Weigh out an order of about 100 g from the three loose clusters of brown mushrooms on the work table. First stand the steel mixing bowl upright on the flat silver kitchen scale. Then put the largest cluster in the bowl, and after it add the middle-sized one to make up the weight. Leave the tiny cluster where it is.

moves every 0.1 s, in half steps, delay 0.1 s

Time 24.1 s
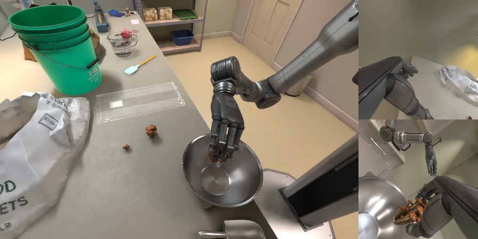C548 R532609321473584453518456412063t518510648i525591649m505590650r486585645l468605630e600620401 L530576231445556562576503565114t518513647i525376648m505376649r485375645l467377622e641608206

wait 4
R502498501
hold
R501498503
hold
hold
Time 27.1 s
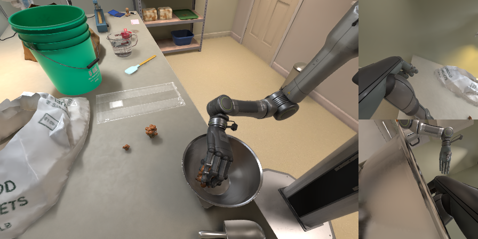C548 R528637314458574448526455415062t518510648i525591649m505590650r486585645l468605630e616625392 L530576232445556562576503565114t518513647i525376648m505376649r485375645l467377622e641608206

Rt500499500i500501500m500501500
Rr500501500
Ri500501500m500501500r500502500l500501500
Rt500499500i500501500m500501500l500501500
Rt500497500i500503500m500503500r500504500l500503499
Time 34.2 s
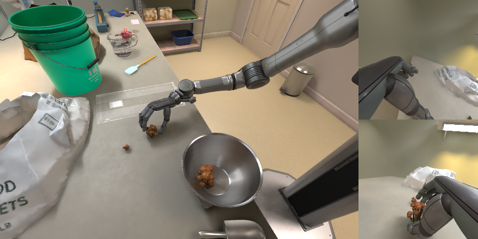C548 R474648372472571436418448478058t518516648i525596650m505588649r486591645l467590630e591609425 L530576232445556562576503565114t518513647i525376648m505376649r485375645l467377622e641608206

Rt500505500i500495500r500494500l500496500
Rt500505500i500494500r500494500l500496500
Rt500505500i500494500r499494500l500496500
Rt500505500i500494500r499494500l500495500
Rt500506500i500494500r500494500l500495500
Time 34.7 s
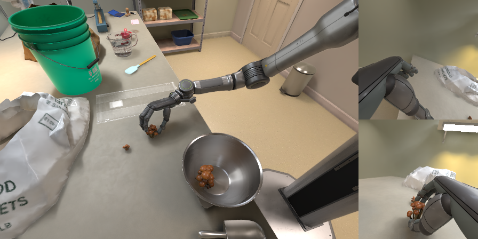C548 R474649372472571436418448478049t518522648i525587650m505591649r485582645l467584630e591609425 L530576232445556562576503565114t518513647i525376648m505376649r485375645l467377622e641608206

Rt500502500i500498500r500498500l500499500
Rt501505499i500497499m500498499r500502500l500503500
Rt501509498i500495498m500497499
Rt501512498i500494499
Ri500494499m500497500
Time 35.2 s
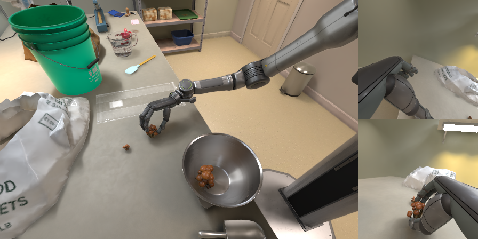C548 R474649372472571436418448478045t518525648i525585649m505590649r485582645l467585630e591609425 L530576232445556562576503565114t518513647i525376648m505376649r485375645l467377622e641608206

Ri500493499m500496500l500499500
R504490502t500510498m500495499r500499500
R504478506i500492499l500498500
R509452513t500510498
R513422522
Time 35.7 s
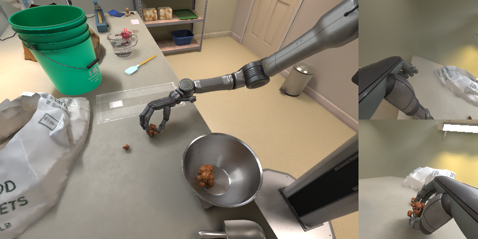C548 R474646372472571436418448478042t518526648i526583649m504588649r485581645l467583630e592609426 L530576232445556562576503565114t518513647i525376648m505376649r485375645l467377622e641608206

R525392526502498501500
R535370524503494504500
R555368507508486506500
R572378480513474511500
R590400454515466514500
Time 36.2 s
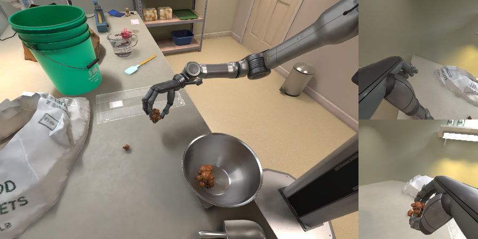C548 R482624376474573437420447471041t518527648i526583649m504588649r485581645l467583630e597604440 L530575232445556562576503565114t518513647i525376648m505376649r485375645l467377622e641608206

R597426432518460518500t501510499i499494499m501496500r500499500l500499500
R600448421520458519500
R602464413520456519500
R603470411520454519500t501512498i499493499m500495499r500498500l500499500
R604472409520454519500
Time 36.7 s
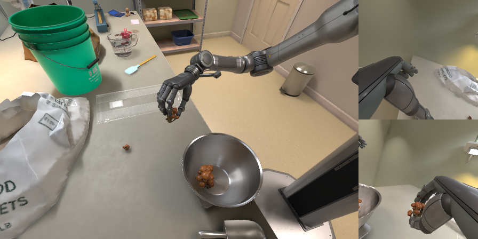C548 R501613361481579441439444445040t518527648i525583649m505587649r485580645l467582630e601605441 L530576232445556562576503565114t518513647i525376648m505376649r485375645l467377622e641608206

R602472408521454520500
R603472406521454520500
R603472406521454520500
R602472408520454519500
R602472408520454519500
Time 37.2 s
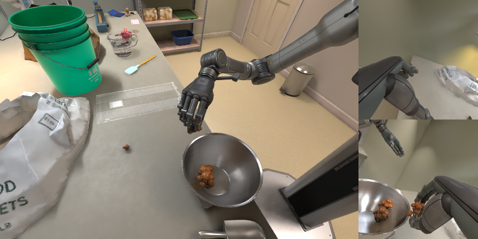C548 R521608344486585449466447422040t518527648i525582650m505587649r485578645l467581630e601611430 L530576232445556562576503565114t518513647i525376648m505376649r485375645l467377622e641608206

R602472408520454519500
R602480408521454517500
R600492407521456517500
R591514418519460516500
R573536434513468513500
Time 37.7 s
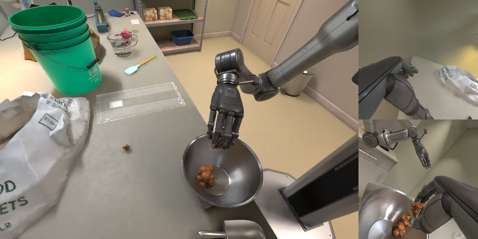C548 R541606326489590458497457410040t518527648i525582650m505587649r485578645l467581630e600619407 L530576232445556562576503566114t518513647i525376648m505376649r485375645l467377622e641608206

R551548456509476509500
R530548477
R514534489
R506520496
hold
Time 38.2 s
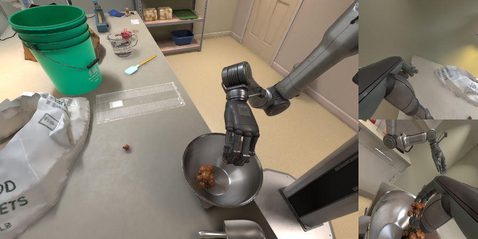C548 R547614321490591460508461408040t518527648i525582650m505587649r485578645l467581630e607623395 L530576232445556562576503565114t518513647i525376648m505376649r485375645l467377622e641608206

hold
hold
hold
R503510499
R502528496
R504560491
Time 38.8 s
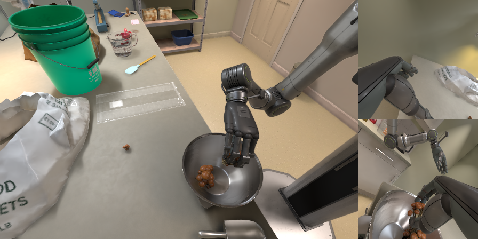C548 R547616320490591460508461408040t518527648i525582650m505587649r485578645l467581630e609623394 L530576232445556562576503565114t518513647i525376648m505376649r485375645l467377622e641608206

R504586487
R506606483
R507608481
R507596486502500501500
R506574487
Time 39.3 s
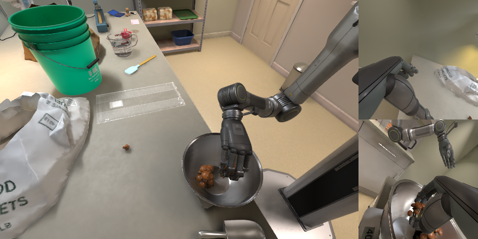C548 R548635317490591460508461408040t518527648i525582650m505587649r485578645l467581630e619626388 L530576232445556562576503565114t518513647i525376648m505376649r485375645l467377622e641608206

R505554494
R504536496
R503520499
hold
hold
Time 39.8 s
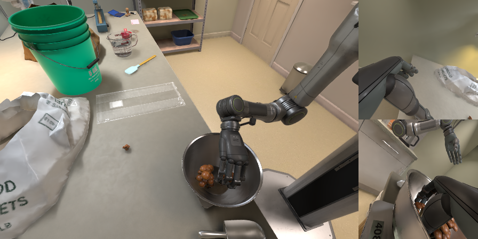C548 R548643316490591461508462408040t518527648i525582650m505587649r485578645l467581630e623626386 L530576232445556562576503565114t518513647i525376648m505376649r485375645l467377622e641608206

hold
R502498501
hold
Rt500506499i500496499m500498499
Rt500499500i500499500m500499500
Ri500501500m500501500r500501500l500501500
hold
Rt500499500i500502500m500502500r500502500l500502500
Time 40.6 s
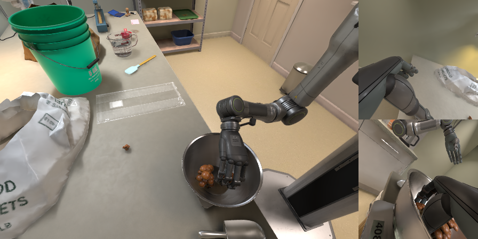C548 R548643316490591461508462408041t518526648i525583650m505587649r485579645l467582630e623626386 L530576232445556562576502565114t518513647i525376648m505376649r485375645l467377622e641608206

Ri500502500m500502500r500502500l500502500
Rt500495500i500505500m500505500r500505500l500506500
Rt500494500i500508500m500506500r500510500l500510500
Ri500506500m500503500r500510500l500510500
Rt500498500
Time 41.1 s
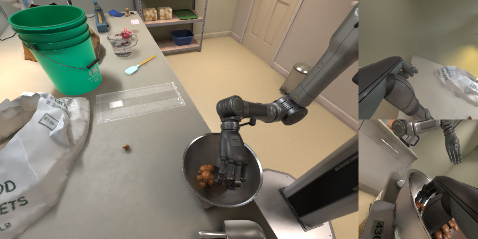C548 R548643316490591461508462408053t518521648i525590650m505594649r485587645l467591630e623626386 L530576232445556562576503565114t518513647i525376648m505376649r485375645l467377622e641608206

Rm500498500
hold
hold
Rm500499500
hold
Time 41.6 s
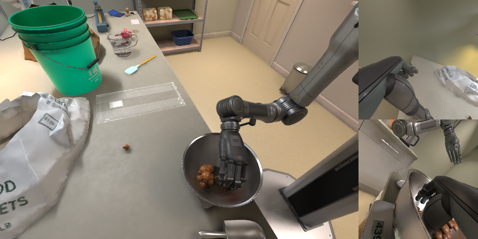C548 R548643316490591461508462408055t518520648i525592650m505592649r485592645l467595630e623626386 L530576232445556562576503565114t518513647i525376648m505376649r485375645l467377622e641608206

hold
hold
hold
hold
R503486504t500498500i500503500m500503500r500503500l500503500
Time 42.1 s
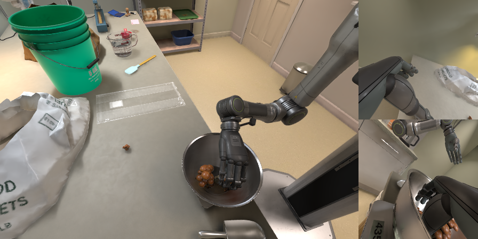C548 R548643316490591461508462408054t518520648i525592650m505591649r485592645l467595630e623626386 L530576232445556562576503565114t518513647i525376648m505376649r485375645l467377622e641608206

R503470508t500494500i500506500m500506500r500507500l500506500
R504438513t500491500i500509500m500509500r500510500l500509500
R505410521t500491500i500509500m500509500r500509500l500508499
R509382531
R511368541
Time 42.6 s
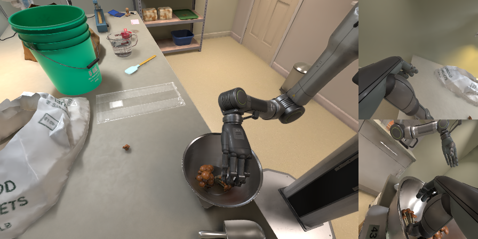C548 R549631318489591461508462408075t518509648i525603650m505602649r485603645l467605630e619626390 L530576232445556562576502565114t518513647i525376648m505376649r485375645l467377622e641608206

R516368557l500501500
R520372571
R525380584
R525388589
R523402583
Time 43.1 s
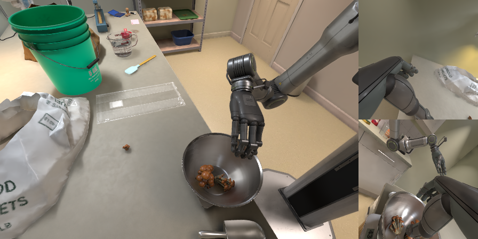C548 R552606332489591461508462408077t518508648i525603650m505603649r485604645l467606630e605619412 L530576232445556562576502565114t518513647i525376648m505376649r485375645l467377622e641608206

R520420571
R516442553
R512460535
R508476520
R504488509
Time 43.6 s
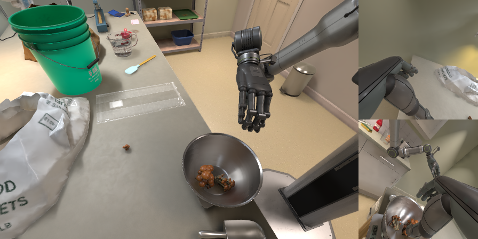C548 R555594342490592461508462408077t518508648i525603650m505603649r485604645l467606630e598609432 L530576232445556562576503565114t518513647i525376648m505376649r485375645l467377622e641608206

hold
hold
hold
hold
hold
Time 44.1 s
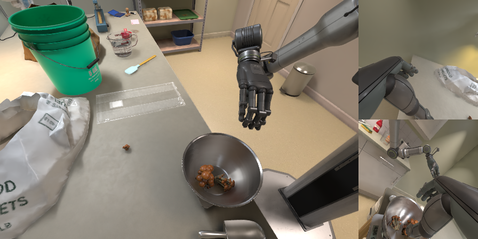C548 R555594342490591461508462408077t518508648i525603650m505603649r485604645l467606630e598608433 L530576232445556562576503565114t518513647i525376648m505376649r485375645l467377622e641608206

hold
hold
hold
hold
hold
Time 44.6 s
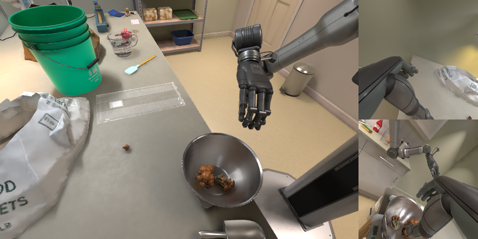C548 R555594342490591461508462408077t518508648i525603650m505603649r485604645l467606630e598608433 L530576232445556562576503565114t518513647i525376648m505376649r485375645l467377622e641608206

done
